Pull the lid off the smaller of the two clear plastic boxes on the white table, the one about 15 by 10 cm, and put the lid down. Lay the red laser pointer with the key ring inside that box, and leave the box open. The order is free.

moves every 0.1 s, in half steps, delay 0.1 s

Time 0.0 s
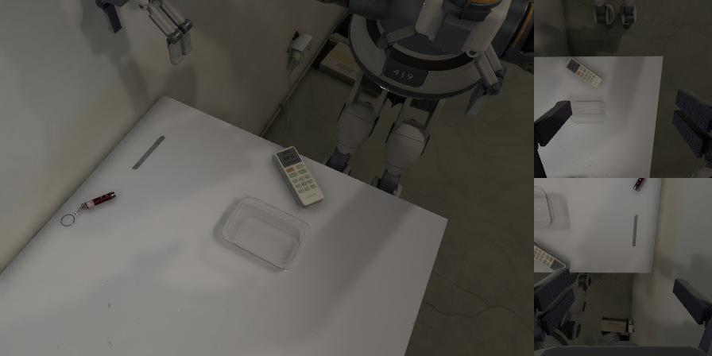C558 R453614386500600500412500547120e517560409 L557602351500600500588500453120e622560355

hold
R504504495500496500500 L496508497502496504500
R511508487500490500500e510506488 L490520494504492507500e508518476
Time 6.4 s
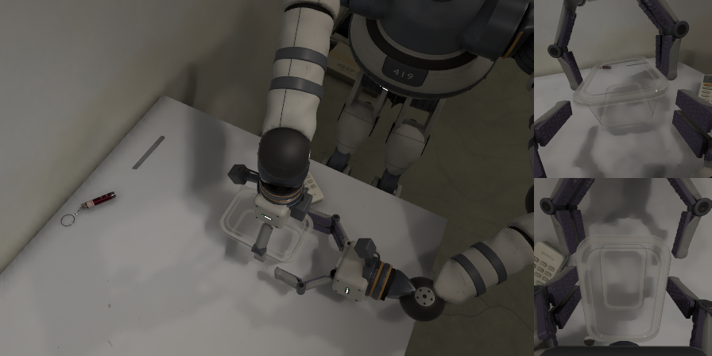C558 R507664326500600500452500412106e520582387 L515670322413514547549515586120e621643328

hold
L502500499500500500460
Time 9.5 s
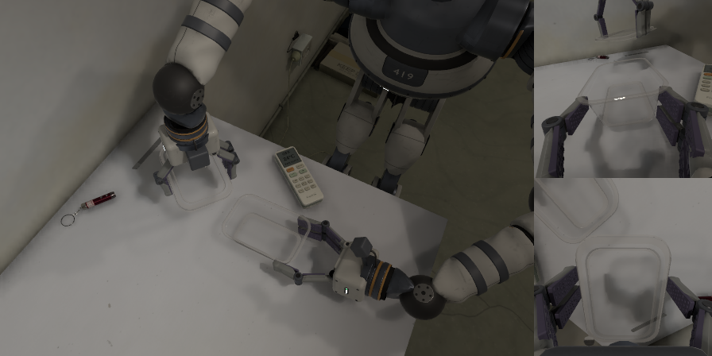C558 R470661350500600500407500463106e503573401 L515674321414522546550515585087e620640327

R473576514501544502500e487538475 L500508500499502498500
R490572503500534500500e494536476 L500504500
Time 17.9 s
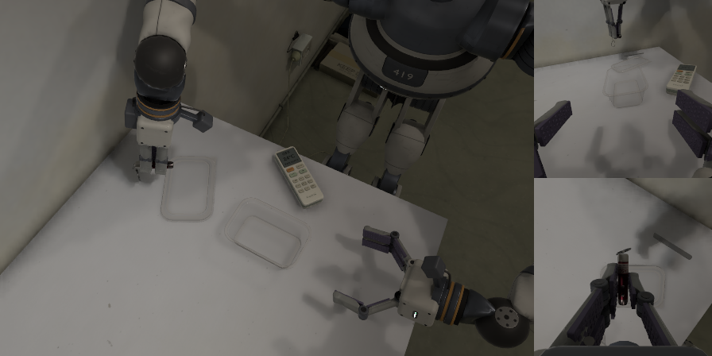C558 R455652353476597498501502600013e479581419 L538663309415524546550515585120e637633325

R592504455501528497500
R592502455501528497500
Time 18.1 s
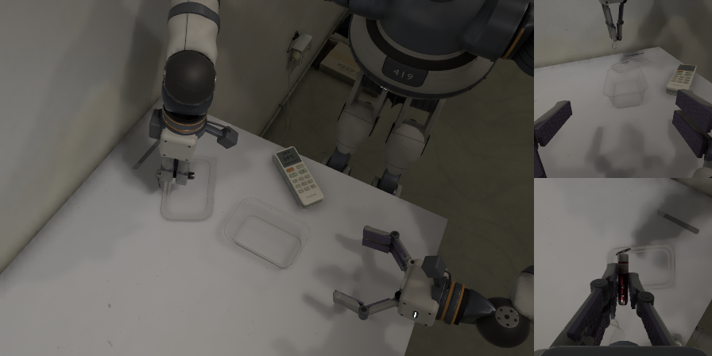C558 R465653348476597501512502599013e484580412 L538663309415524546550515585120e637633325

R592504457502528499500e554506443 L500500500
R594504456500528500500e555512445
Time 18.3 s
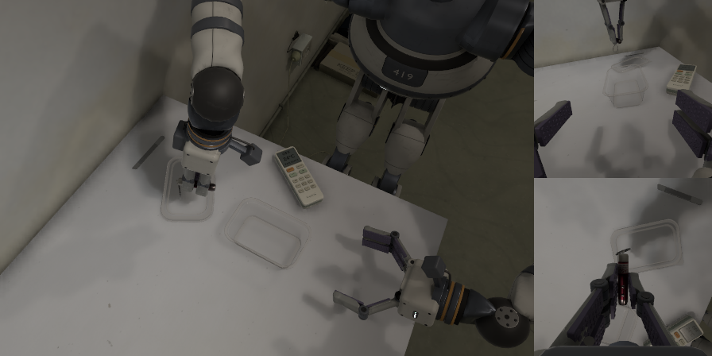C558 R475653342477597504523501597013e490580405 L538663309415524546550515585120e637633325

R588504457500526500500e560512451
R579502461499524498500e560514451
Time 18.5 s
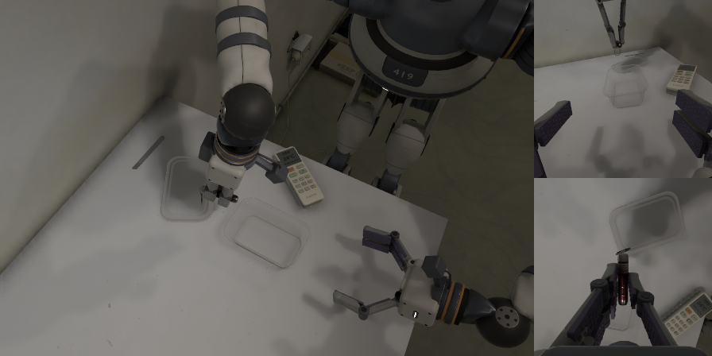C558 R485653337478597507533501594013e496581399 L538663309415524546550515585120e637633325

R563500470499518498500
R543502478499512498500
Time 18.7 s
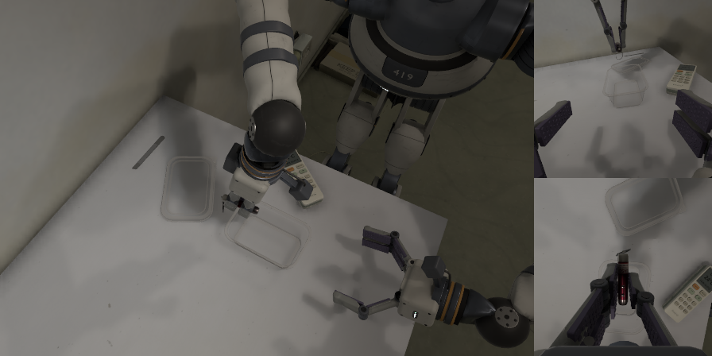C558 R494653333479597510542500591013e503583393 L538663309415524546550515585120e637633325

R521502489500508500500
R507500496
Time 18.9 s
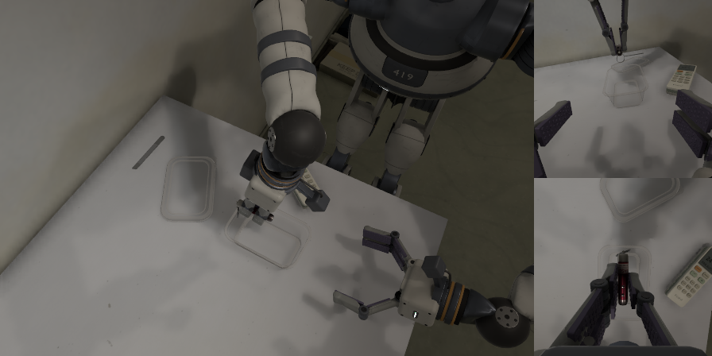C558 R499654330480597511547500589013e507584390 L538663309415524546550515585120e637633325

hold
hold
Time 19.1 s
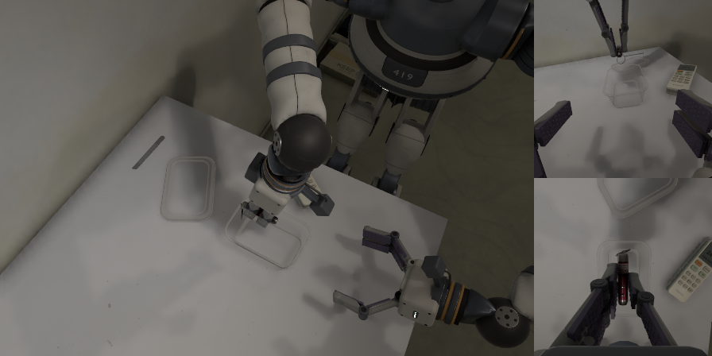C558 R501654330480597511548500588013e508584390 L538663309415524546550515585120e637633325

hold
hold
R502516499
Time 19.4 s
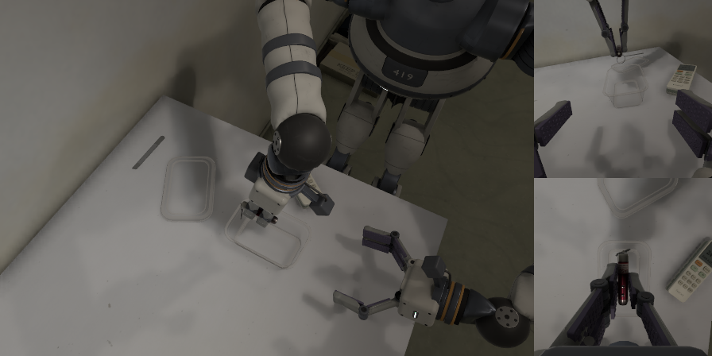C558 R500654330480597511548500588013e508584390 L538663309415524546550515585120e637633325

R504532498
R508552498
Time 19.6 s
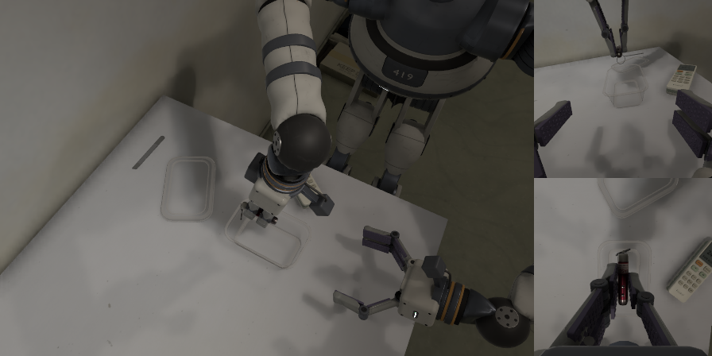C558 R501655330480597511548500588013e508585389 L538663309415524546550515585120e637633325

R510562497
R512558496499502498500
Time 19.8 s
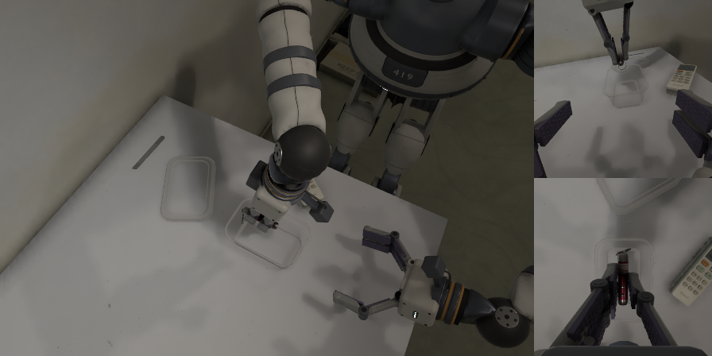C558 R501660330480597511548500588013e508587388 L538663309415524546550515585120e637633325

R513544495
R514534493
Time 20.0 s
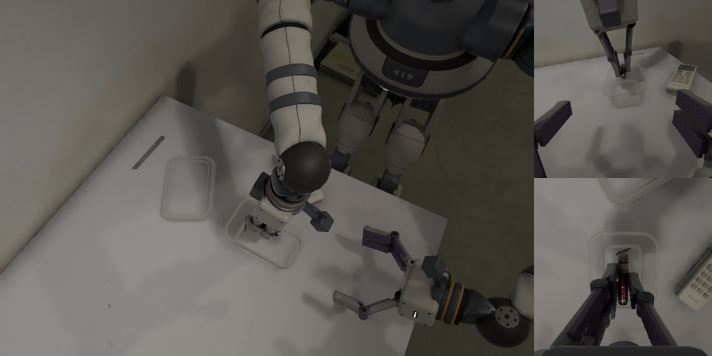C558 R502667329480597512549500587013e509590386 L538663309415524546550515585120e637633325

R518530491
R520530490
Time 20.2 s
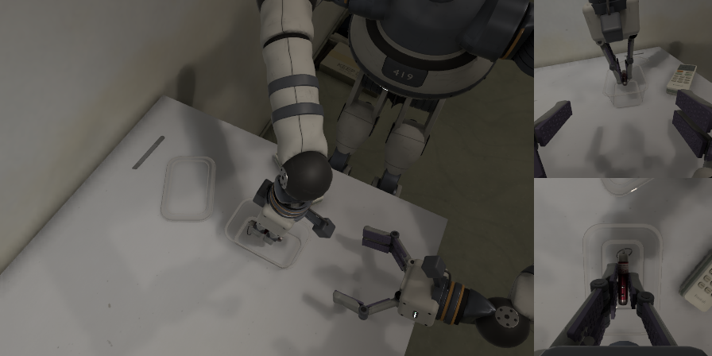C558 R504671328480597511549500587013e509592385 L538663309415524546550515585120e637633325

R517528489e508522489
R516526492e508522489
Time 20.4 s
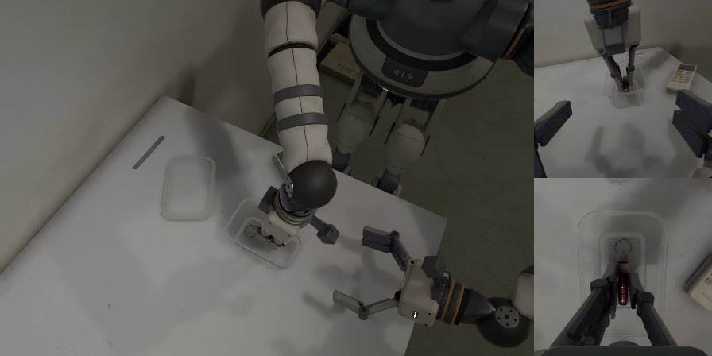C558 R507675327480597511549500587013e511596383 L538663309415524546550515585120e637633325

R514522493498500501517e508518489
R509512495
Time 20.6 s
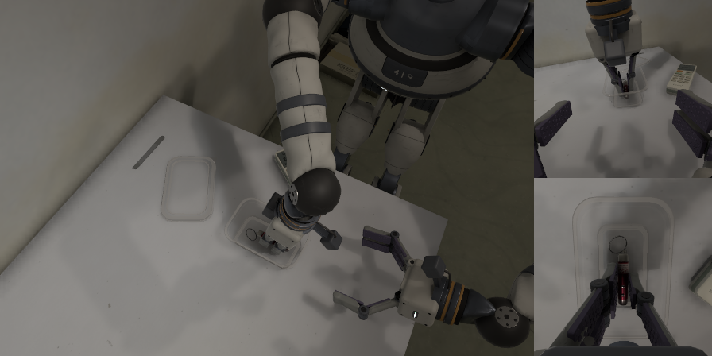C558 R508677326480597511549500587013e512597382 L538663309415524546550515585120e637633325

hold
hold
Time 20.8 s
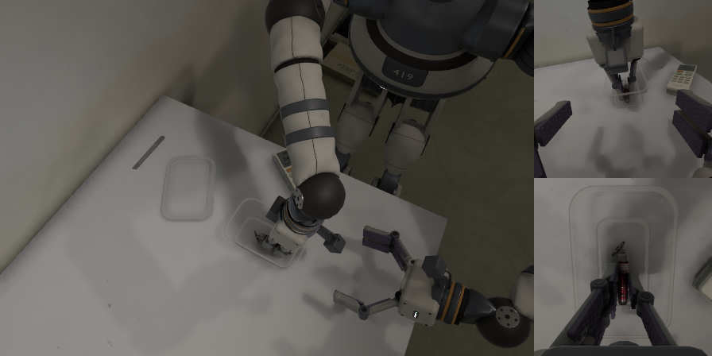C558 R509678326480597511549500587013e512598382 L538663309415524546550516585120e637633325

hold
hold
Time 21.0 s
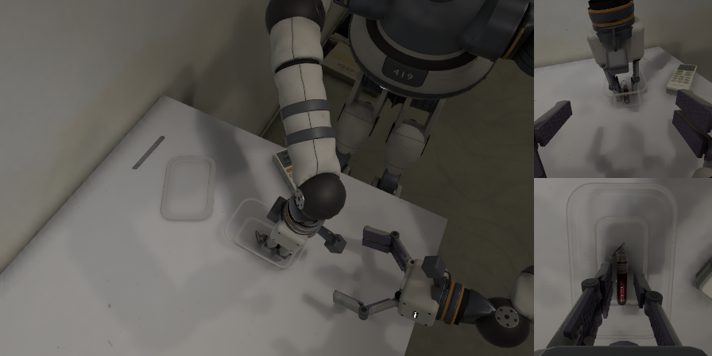C558 R509679326480597511549500587031e512598382 L538663309415524546550515585120e637633325

hold
hold
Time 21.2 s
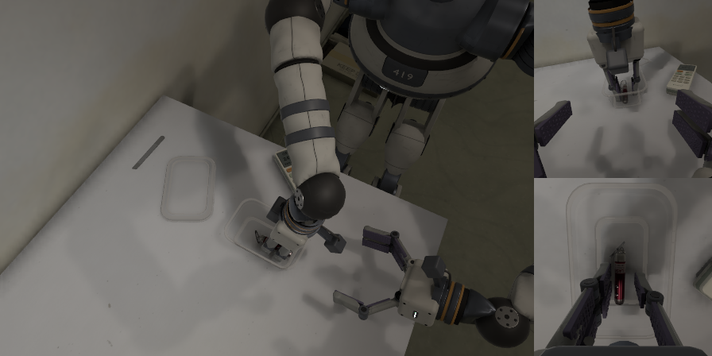C558 R509679326480597511549500587031e512598382 L538663309415524546550515585120e637633325

hold
R502484499
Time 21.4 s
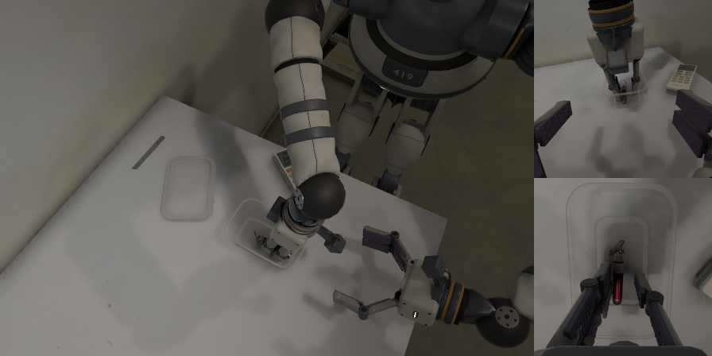C558 R509679326480597511549500587031e512598382 L538663309415524546550515585120e637633325

R505466497
R511446494
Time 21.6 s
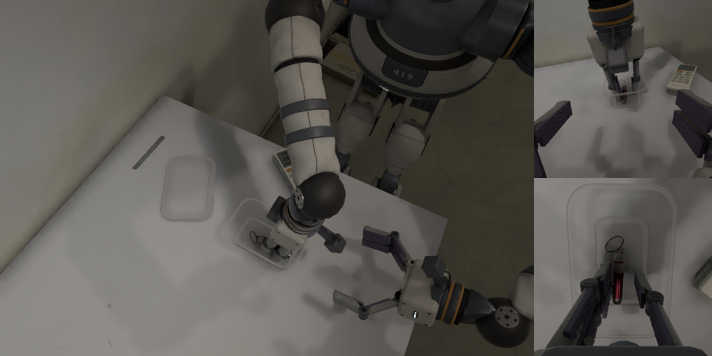C558 R509677326480597511549500587031e512597382 L538663309415524546550515585120e637633325

R514434493502500499530
R513424500
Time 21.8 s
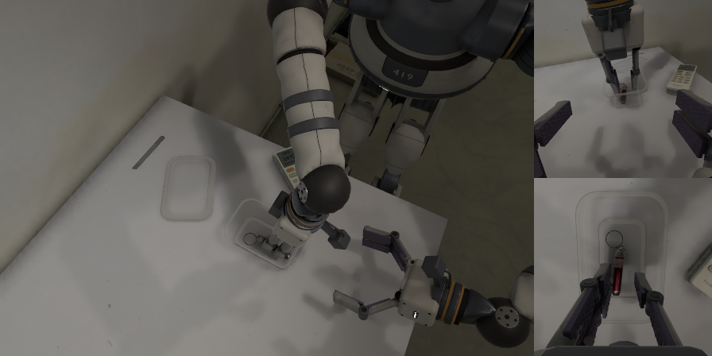C558 R510672325480597510549501587031e514595383 L538663309415524546550515585120e637633325

R510420511
R507418521e499452523
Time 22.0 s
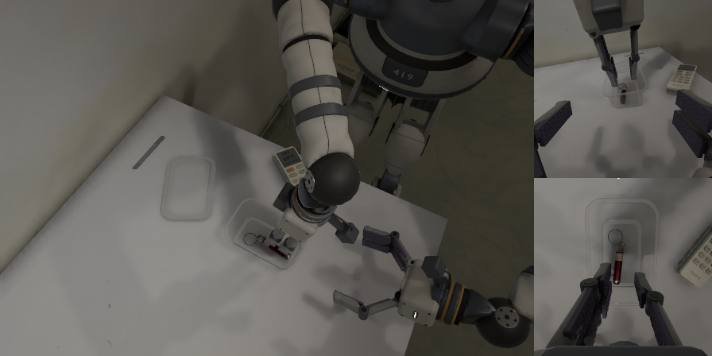C558 R512663325480597511549500587031e515591384 L538663309415524546550515585120e637633325

R506416529e493450531
R504434525e495462525
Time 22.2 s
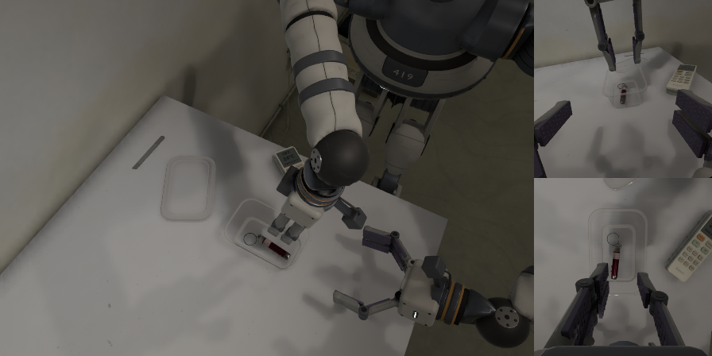C558 R513654327480597511549500587048e515585386 L538663309415524546550515585120e637633325

R502460517e498478514
R501480506e501490506
